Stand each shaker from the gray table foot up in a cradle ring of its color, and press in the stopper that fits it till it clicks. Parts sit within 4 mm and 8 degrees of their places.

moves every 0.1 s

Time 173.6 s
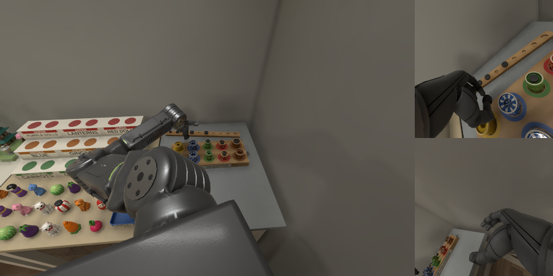C545 R561622255458514590589525538055t512506604i520573606m506573605r491534555l482532550e544609134 L475634392508599492502492400007t515476591i515448592m506463554r492466549l482466544e425591313 E569544

L475498441495495497500l500499499
L479499451495496498500
L485503464497497498500t500493497m500500499r500499499
L490507476
L495508487498499499500
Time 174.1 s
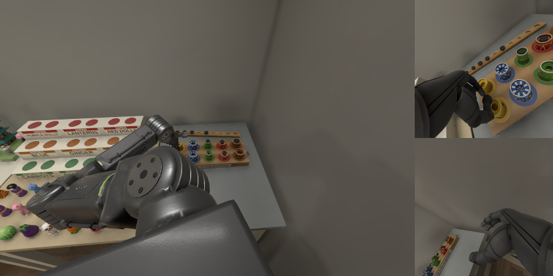C544 R561621255458514590589525538055t512506604i520573606m506573605r491534555l482532550e544609134 L467634374511599488508487401008t515476591i515448592m506462553r492465548l482465543e419591294 E569544

Lt500496498i501506497r500499499
Lt500498498i501504498m500500501r500499500
Lm500500502r500500501l501501501
Lm500500503r500501502l501501502
hold
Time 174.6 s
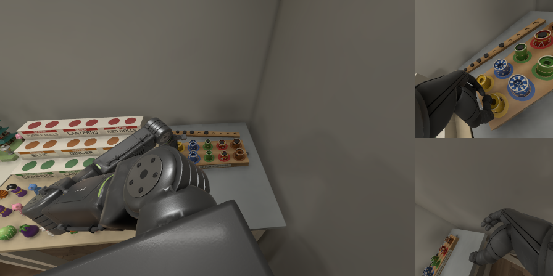C545 R561621255458514590589525538055t512506604i520573606m506573605r491534555l482532550e544609134 L466636372512598487508486401008t515476590i515448592m506463554r492465548l482466544e419592293 E569544

hold
hold
L501500501
hold
hold
hold
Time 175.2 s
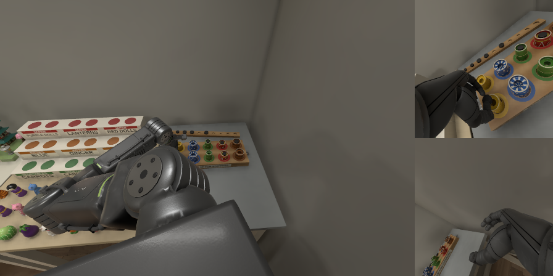C545 R561621255458514590589525538055t512506604i520573606m506573605r491534555l482532550e544609134 L466636372512598487508486401008t515476590i515448592m506462555r492465549l482466545e419592293 E569544

hold
L500505499503499498500
L500510499506499496500e507515483
L500513499e510521481
L500512499e511520486
L500509500
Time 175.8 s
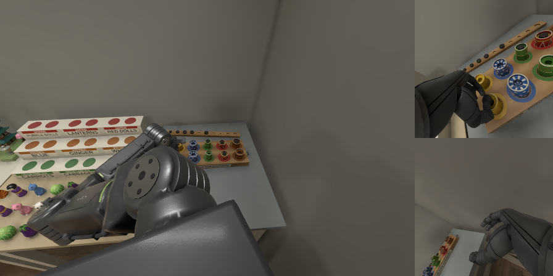C544 R561621255458514590589525538055t512506604i520573606m506573605r491534555l482532550e544609134 L466639373515598492508490401008t515476590i515448592m506462555r492465549l482466545e422597289 E569544

L499506501
L499504502e504507498
L498504502e506509497
L499504501e508512496
L500504499e508512495
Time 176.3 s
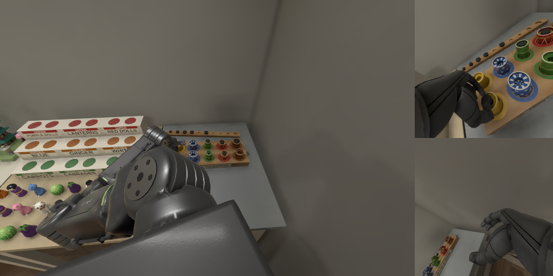C544 R561622255458514590589525538055t512506604i520573606m506573605r491534555l482532550e544609134 L466642373515598492508490401008t515476590i515448592m506462555r492465549l482466545e424601288 E569544

hold
hold
hold
L501500499505499504500t500498499i500503498r500500501
L502500498509499507500t500499500i500501500r500500501
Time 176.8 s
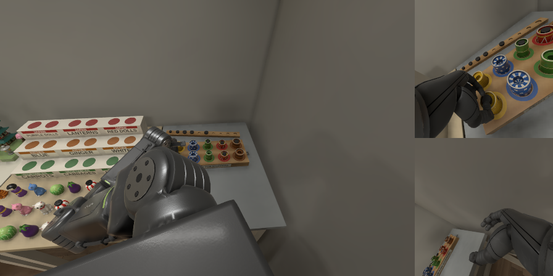C545 R561621255458514590589525538055t512506604i520573606m506573605r491534555l482532550e544609134 L466642373515599493509492401008t515476590i515448592m506462555r492465549l482466545e426603286 E569544

L502500498511500509500t500501500i500499500r500500499
L502500497509500508500t500502500r500500499
L501499498506500505500t500504500i500495500m500500501r500501500
L501498499503500503500t499507500i499492499m500501503r500500502l500500501
L501496498500500502500i499492499m500501504
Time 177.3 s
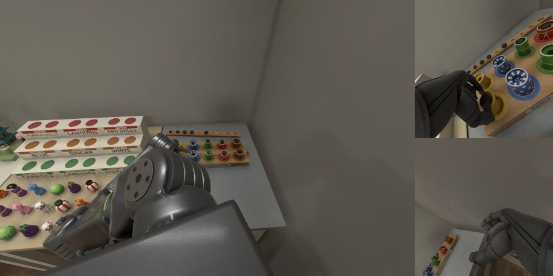C544 R561621255458514590589525538055t512506604i520573606m506573605r491534555l482532550e544609134 L466642373505600504509504401013t514479590i515444592m506463556r492466550l482466545e427605283 E569544

L501495496499500502500m500500504r500500502
L502495490497500503500t500501500m500500504l500500501
L502497484497500503500r500500502l500500501
L502501484497500503500l500500501
L502505487l500500501
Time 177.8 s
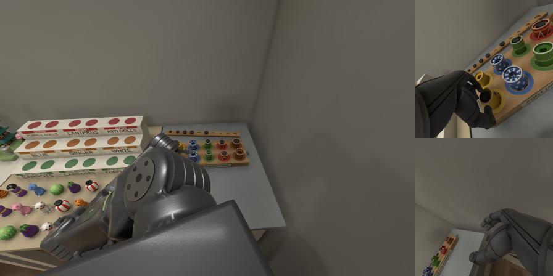C544 R561621255458514590589525538055t512506604i520573606m506573605r491534555l482532550e544609134 L467641368501600502509501400019t514482590i514439591m506463562r492465552l482466547e427604281 E569544

L501511493498500501500r499500502l500500501
L501516497l500500501
L500520499l500500501
L500523499r500500501l500500501
L500522499i499499504
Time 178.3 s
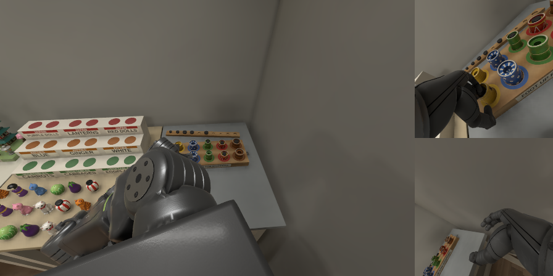C544 R561622255458514590589525538055t512506604i520573606m506573605r491534555l482532550e544609135 L467645368500600502509502400018t514482590i514439587m506463562r491466554l482466548e428606280 E569544

L500518499i499499506
L500505499i499499508r500501501
L500491502i499499509l500501501
L498481510i499499510
L496476522i499498508e491489530
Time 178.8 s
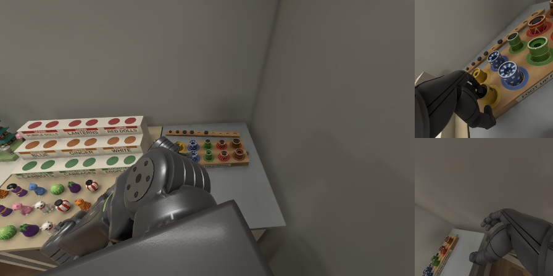C544 R561621255458514590589525538055t512506604i520573606m506573605r491534555l482532550e544609134 L467642367501600501509501400019t514482590i514439593m506463562r491466556l481467549e427605281 E569544

L493479541i499499502l501500501e494489544
L491487558500501500500i500501497l501500501e499491555
L490495570i501501495e505493560
L489499575
L489499577
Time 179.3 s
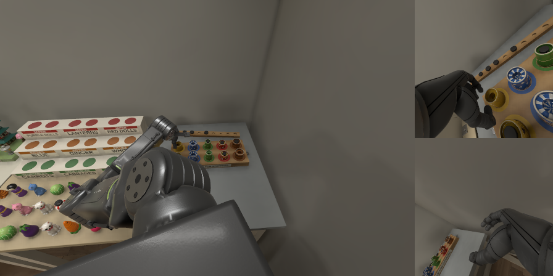C545 R561621255458514590589525538055t512506604i520573606m506573605r491534555l482532550e544609134 L463638390501600499508499400019t514483590i514439592m506463562r491466556l482467550e427602301 E569544

L488499576501501501500
L489502574
L489508569
L492520555
L494530538
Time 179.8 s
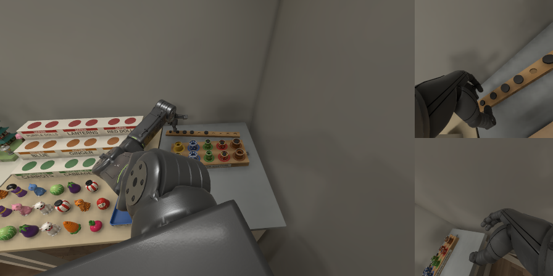C545 R561621255458514590589525538055t512506604i520573606m506573605r491534555l482532550e544609133 L459640419500600499507499400019t514482590i514438591m506463562r491467556l482467550e436597325 E569544

L496533521
L498530510
L499519504
L500510501
hold
